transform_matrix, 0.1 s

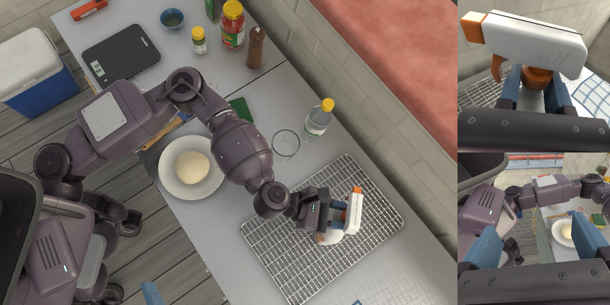R 525 -13 1241, -58 80 -18, 77 61 20, 94. L 928 233 1088, 98 0 -17, -1 -100 -2, 33. Camera 693 88 1899, -6 29 -95, 98 19 -1
right matrix: -0.273 0.769 -0.578 0.525 0.022 0.606 0.795 -0.013 0.962 0.204 -0.182 1.241; gripper: 0.094
left matrix: 0.173 -0.008 0.985 0.928 -0.020 -1.000 -0.005 0.233 0.985 -0.019 -0.173 1.088; gripper: 0.033

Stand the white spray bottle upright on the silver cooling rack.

right matrix: -0.273 0.769 -0.578 0.525 0.022 0.606 0.796 -0.013 0.962 0.205 -0.182 1.241
left matrix: 0.174 -0.009 0.985 0.927 -0.022 -1.000 -0.006 0.232 0.985 -0.021 -0.174 1.088; gripper: 0.048
